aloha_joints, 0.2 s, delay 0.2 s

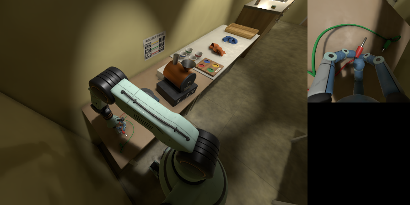R joints -16 57 84 3 62 -83, 387 141 12, -52 -6 -85, -11 99 0, 14, tips 0 -17 142, -1 7 143, 18 -10 95. Torso joints 281. Base. Camera 25 160 772, 42 -40 -82, -68 -73 0
[-0.273, 1.004, 1.475, 0.060, 1.082, -1.442, 0.10, 0.000, -0.017, 0.142, -0.001, 0.007, 0.143, 0.018, -0.010, 0.095, 0.281, 0.000, 0.000, 0.000]

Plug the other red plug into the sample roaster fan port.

[-0.276, 0.969, 1.493, 0.062, 1.098, -1.440, 0.00, 0.000, -0.004, 0.135, -0.004, -0.006, 0.138, 0.018, -0.010, 0.096, 0.281, 0.000, 0.000, 0.000]
